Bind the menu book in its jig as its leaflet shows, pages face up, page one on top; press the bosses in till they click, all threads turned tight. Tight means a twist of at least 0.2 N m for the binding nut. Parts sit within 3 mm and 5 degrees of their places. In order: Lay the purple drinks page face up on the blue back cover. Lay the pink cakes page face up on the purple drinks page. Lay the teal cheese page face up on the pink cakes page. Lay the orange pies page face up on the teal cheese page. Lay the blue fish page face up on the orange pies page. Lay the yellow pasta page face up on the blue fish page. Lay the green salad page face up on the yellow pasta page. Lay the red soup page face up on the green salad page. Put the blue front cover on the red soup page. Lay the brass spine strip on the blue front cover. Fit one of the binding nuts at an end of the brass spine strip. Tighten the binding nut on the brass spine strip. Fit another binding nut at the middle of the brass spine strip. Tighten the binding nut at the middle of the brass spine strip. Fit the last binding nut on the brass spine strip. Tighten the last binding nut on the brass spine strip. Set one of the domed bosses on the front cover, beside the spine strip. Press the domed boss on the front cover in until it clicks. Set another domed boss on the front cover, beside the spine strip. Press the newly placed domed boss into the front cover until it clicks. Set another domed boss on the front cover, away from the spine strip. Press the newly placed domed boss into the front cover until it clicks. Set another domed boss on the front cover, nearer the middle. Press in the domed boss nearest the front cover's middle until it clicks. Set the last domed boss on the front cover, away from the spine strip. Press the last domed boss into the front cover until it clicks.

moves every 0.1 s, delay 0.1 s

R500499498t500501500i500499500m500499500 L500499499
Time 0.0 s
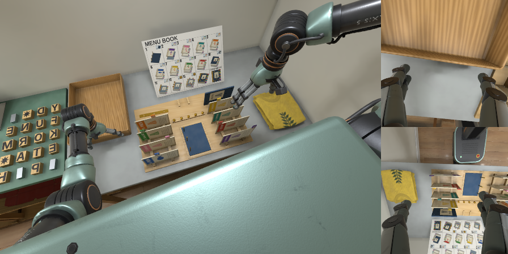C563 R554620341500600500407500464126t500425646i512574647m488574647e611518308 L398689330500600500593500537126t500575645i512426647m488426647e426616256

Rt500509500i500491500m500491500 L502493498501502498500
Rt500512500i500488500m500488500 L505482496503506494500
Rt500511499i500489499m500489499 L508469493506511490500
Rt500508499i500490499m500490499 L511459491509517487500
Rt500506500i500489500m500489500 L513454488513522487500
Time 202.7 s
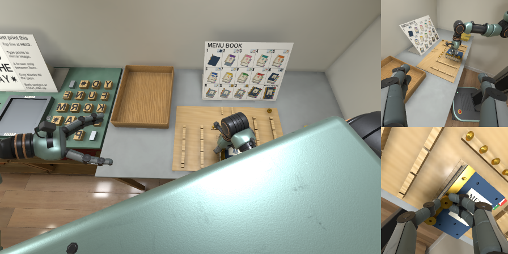C563 R535684317500600500591500542013t500486645i512516645m488515645e567623244 L434614301581550532537500407126t500575645i512426647m488426647e393611207

R499499501500558500500
R499499501500558500500
R500499501500557500500
R500499501500556501500
R500499501501548501500
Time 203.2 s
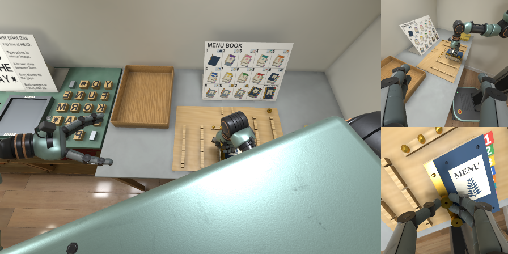C563 R535684318500600500581500441013t500486645i512516645m488515645e566624245 L434614301581550532537500407126t500575645i512426647m488426647e393611207

R500499500501529500500
hold
hold
R500499500t500515494i500488495m500489496
R501499500500497501500t500507497i500494498m500495498
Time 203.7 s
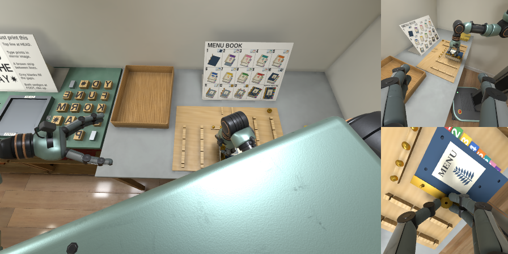C563 R535684318500600501555500416013t500486645i512516645m488515645e566624245 L434614301581550532537500407126t500575645i512426647m488426647e393611207

R501498499500491500500t500499500i500501500m500501500
R500497499500483500500t500498500i500501500m500501500
R500496499500467500500t500497500i500503500m500503500
R500495499500451500500
R501495498500443500500
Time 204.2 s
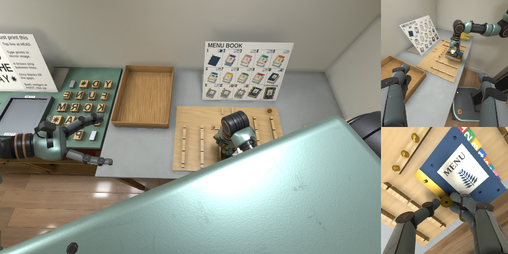C563 R535683318500600500582500442020t500482645i512520646m488519646e567624245 L434614301581550532537500407126t500575645i512426647m488426647e394611207

R501496498500443500500
R501497498500443500500t500498500i500499500
R501499498500443500500t500497500i500500501m500501501
R501500498500443500500
R502499498501442500500i500501500m500501501
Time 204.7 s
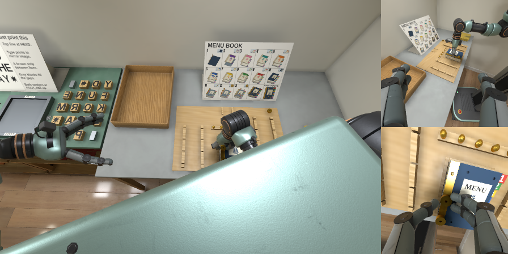C563 R535682317500600500590500543023t500479645i512520646m488520646e567623244 L434614301581550532537500407126t500575645i512426647m488426647e394611207

R502499498501442500500i500501500
R502499498500442500500
R502500499500443500500
R502500500500443500500
R502500499500443500500
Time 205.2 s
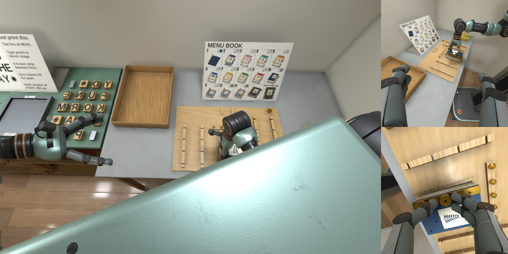C563 R536682317499600500506500600025t500479645i512521646m488520647e569623244 L434614301581550532537500407126t500575645i512426647m488426647e394611207

R502499499500442500500
R502499500501443500500
R501499500501443500500
R501499500500443499500
R501499500500443499500
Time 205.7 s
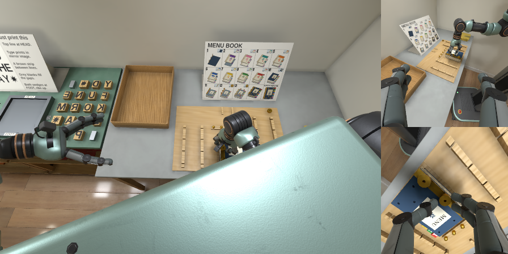C563 R536682317499600500415499553025t500479645i512521646m488520647e569623245 L434614301581550532537500407126t500575645i512426647m488426647e394611207

R501500501500443500500
R501500501501443500500
R500499501501442500500
R500499500500442500500
R500499500500443500500
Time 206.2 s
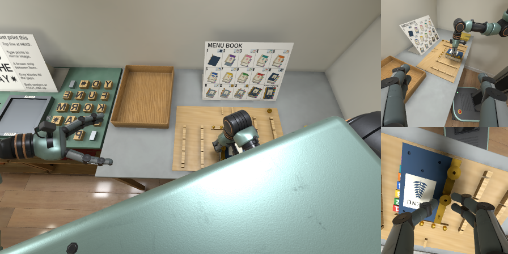C563 R536682318499600501412500452025t500479645i512521646m488520647e569623245 L434614301581550532537500407126t500575645i512426647m488426647e394611207

R500501500500443500500
R499503500501443500500
R499504499501442500500
R500504499500443500500
R500503499500459500500
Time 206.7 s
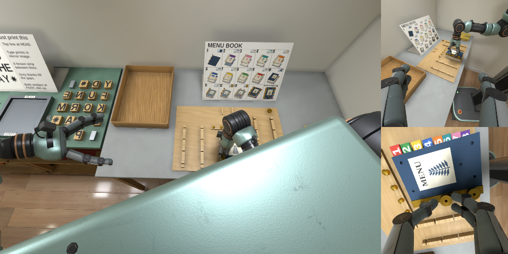C563 R536683318499600500499500400025t500479645i512521646m488520647e568623246 L434614301581550532537500407126t500575645i512426647m488426647e394611207

R500501499501482500500
hold
R501499499
hold
hold
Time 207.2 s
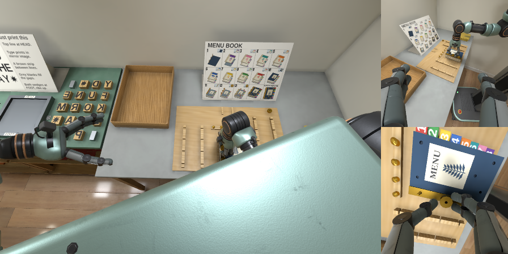C563 R535684318499600501525501403025t500479645i512521646m488520647e568623245 L434614301581550532537500407126t500575645i512426647m488426647e394611207

hold
R502500500
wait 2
R501498499t500501500i500499500m500498500
R501498498t500504500i500495500m500495500
hold
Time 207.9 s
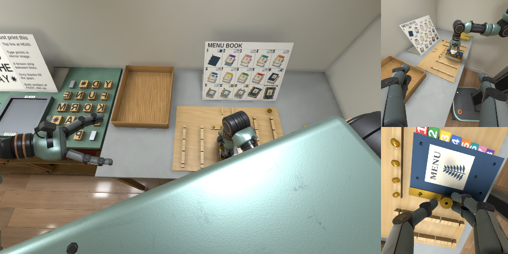C563 R536684318499600501525501403024t500479645i512520646m488520647e569623245 L434614301581550532537500407126t500575645i512426647m488426647e394611207

R501499499500501500500t500504500i500495500m500495500
Rt500499500i500499500m500499500
R500499500500503500500t500508497i500494498m500493498
R501500500500512500500t500517493i500487495m500487495
R501500500500523500500t500522489i500482492m500482492
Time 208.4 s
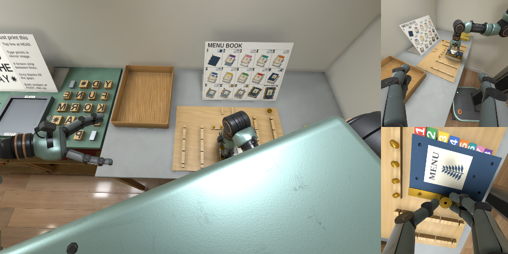C563 R536684318499600500520500402017t500483645i512517647m488516647e568623245 L434614301581550532537500407126t500575645i512426647m488426647e394611207

R501499499500538500500t500521490
R502499499500551500500i500482493m500482492
R502499499500556501500
R502499499500556501500
R502498499500556500500
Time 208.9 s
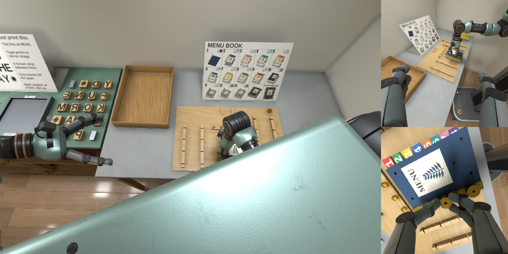C563 R536684318499600500442500419013t500484644i512515646m488515646e569623245 L434614301581550532537500407126t500575645i512426647m488426647e394611207

R501498499500556500500
R501499498500557500500
R501499498500558501500
R501498498500556501500
R501498498499557500500
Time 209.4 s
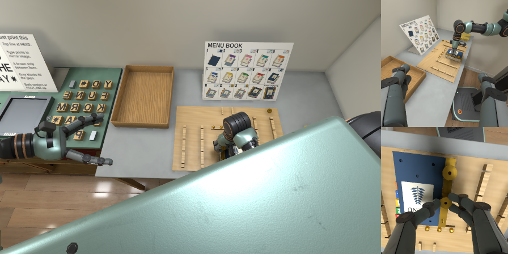C563 R537684317499600501400499509013t500485644i512515646m488515646e569623244 L434614301581550532537500407126t500575645i512426647m488426647e394611207

R500499498499557500500
R500499499500558500500
R500499499500560500500
R500499499500560501500
R500499499500559501500
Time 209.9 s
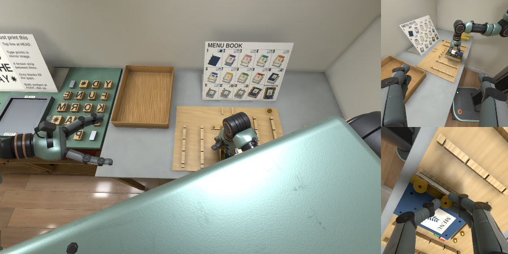C563 R536684317500600500461500592013t500484644i512515646m488515646e569623244 L434614301581550532537500407126t500575645i512426647m488426647e394611207

R500499499500559500500
R500499499500559500500
R500499499500557500500
R500499500500557500500
R500499500499557501500
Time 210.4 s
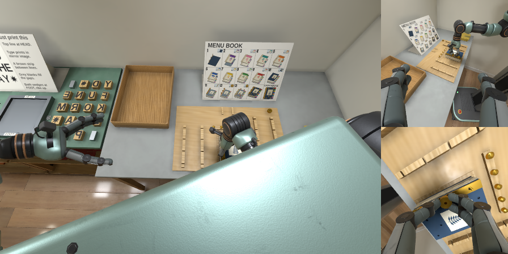C563 R536684317500600501563500578013t500484644i512515646m488515646e568623244 L434614301581550532537500407126t500575645i512426647m488426647e394611207

R500499500500556501500
R501499500500557500500
R501499500500557500500
R501499500500557501500
R501499500500557501500
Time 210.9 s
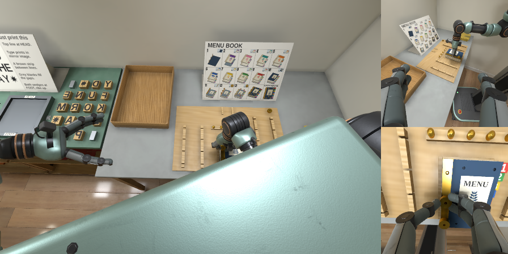C563 R536684318500600501599500484013t500484644i512515646m488515646e568623244 L434614300581550532537500407126t500575645i512426647m488426647e394610207

R501499500499556500500
R501499500499553500500
R501499500500534500500
hold
hold
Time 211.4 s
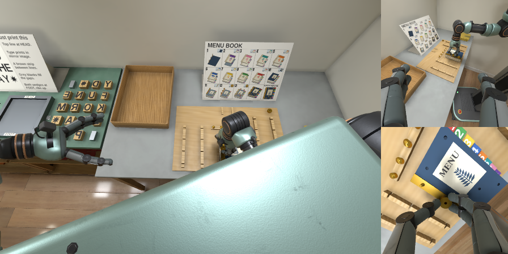C563 R536684318500600500556500417013t500484644i512515646m488515646e568623245 L434614300581550532537500407126t500575645i512426647m488426647e394610207

hold
Rt500510496i500491497m500491497
R501498499500498500500t500499500i500499500m500499500
R501497499500492500500t500499500i500501500m500501500
R500497499500484500500t500498500i500503500m500503500
R500496499500467500500
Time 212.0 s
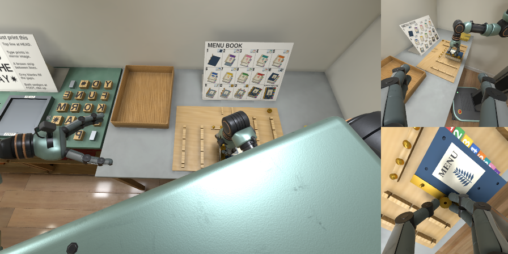C563 R536684318500600500563500422017t500482645i512517647m488516646e568623245 L434614301581550532537500407126t500575645i512426647m488426647e394611207

R500495499500452500500t500499500
R500496498500444500500
R500497498500443500500i500501500m500501500
R501497498500443500500t500499500i500502500m500502500
R501498498500443500500t500498501
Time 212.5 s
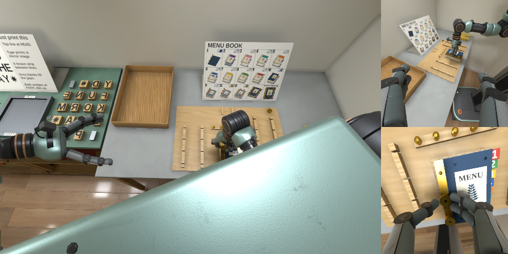C563 R535682318500600500600500503021t500481645i512519647m488519646e567623245 L434614301581550532537500407126t500575645i512426647m488426647e394611207

R501499498500442500500
R501500498500442500500t500498500i500501500m500501500
R502500498500443500500t500499500
R502499498500443500500
R502499499500442500500
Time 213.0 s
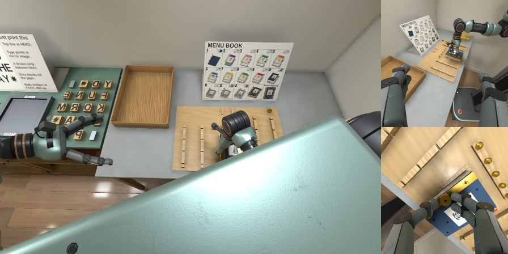C563 R536682317500600500546500589025t500479645i512521647m488520646e568623244 L434614301581550532537500407126t500575645i512426647m488426647e394611207

R502500499500443500500
R502500500500442500500
R502499500499443500500
R502499500499443500500
R502499500500442500500
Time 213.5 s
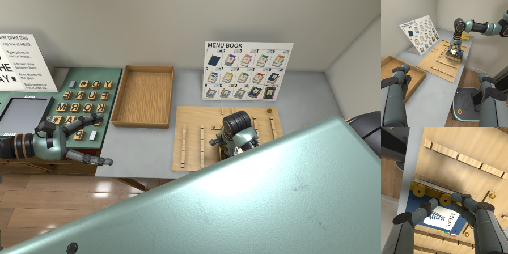C563 R536682317500600500445501583025t500479645i512521647m488520646e569623245 L434614301581550532537500407126t500575645i512426647m488426647e394611207

R501499500500444500500
R501499500500443500500
R501500501500443500500
R501500501500442500500
R500499501500442500500
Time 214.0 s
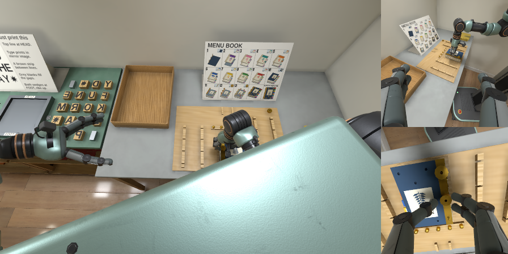C563 R537682318500600500400500493025t500479645i512521647m488520646e569623245 L434614301581550532537500407126t500575645i512426647m488426647e394611207

R500499500500443500500
R500499500500442500500
R500501500500443500500
R499503500500442500500
R499504499500443500500
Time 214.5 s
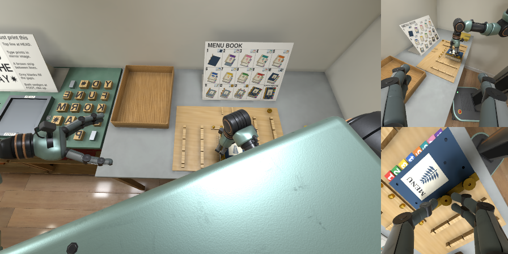C563 R536682318500600500457500409025t500479645i512521647m488520646e568623246 L434614301581550532537500407126t500575645i512426647m488426647e394611207

R500504499500443500500
R500503499499459500500
R500501499500481500500
hold
hold
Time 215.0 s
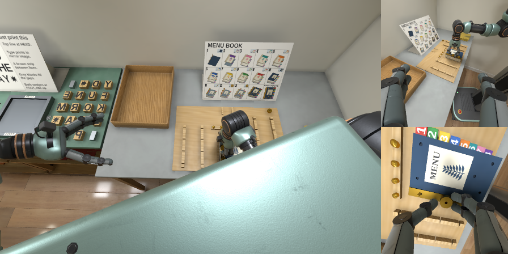C563 R536684318500600500525500403025t500479645i512521647m488520646e567624245 L434614301581550532537500407126t500575645i512426647m488426647e394611207

R501500499500501500500t500501500i500498500m500499500
Rt500505500i500495500m500495500
hold
R501499499500501500500t500505500i500495500m500495500
Rt500500501i500499500m500499500
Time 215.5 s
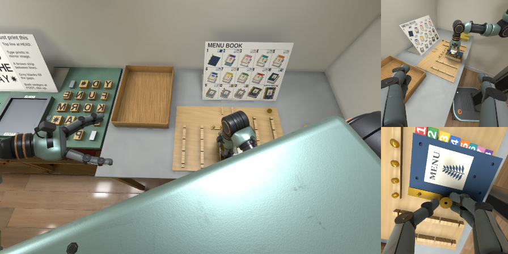C563 R536684318500600500524500403018t500482645i512517647m488518647e567624245 L434614301581550532537500407126t500575645i512426647m488426647e394611207

R501500499500503500500t500508497i500494498m500493498
R501500499500512500500t500517492i500487495m500487495
R501499499500523500500t500523488i500482492m500482492
R502499499500538500500t500516493i500488495m500487495
R502499499501550500500t500514494i500490496m500490496
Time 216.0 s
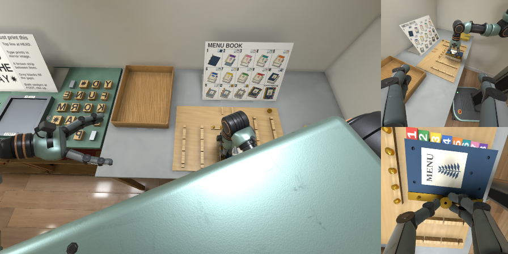C563 R536684318501600500500500400013t500485645i512515646m488515646e568624245 L434614301581550532537500407126t500575645i512426647m488426647e394611207

R502499499501556500500
R502499499500557500500t500517492i500487495m500487495
R502499499500557500500t500520491i500485494m500485494
R502499498501557500500t500521490m500484494
R501499498501557500500t500520490
